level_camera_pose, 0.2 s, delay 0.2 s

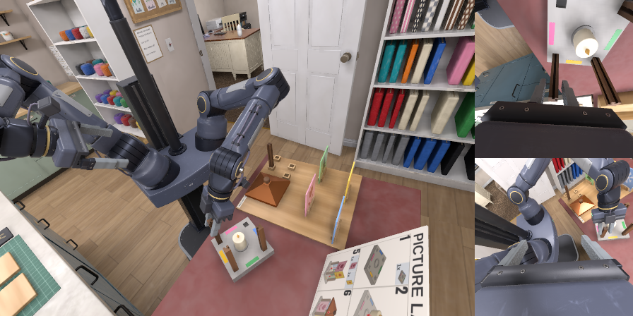R -364 261 426, 46 66 59, 54 31 -78, 110. L -181 548 355, -39 89 -23, 51 1 -86, 31. Base. Camera 663, -12 63 77, 98 18 0
R409565357546566559554531422110 L455637339461589477551501414031 B500500500

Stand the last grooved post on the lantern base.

L455633339
